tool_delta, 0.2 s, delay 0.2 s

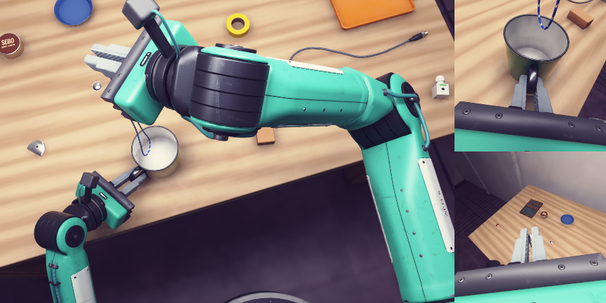R -156 536 267, -76 50 41, 47 0 88, 6. L -192 997 219, 53 57 63, 76 0 -65, 12. Camera 1892, 0 96 27, 100 0 0

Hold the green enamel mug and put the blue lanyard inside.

R500500500500500500494 L500500500500500500488
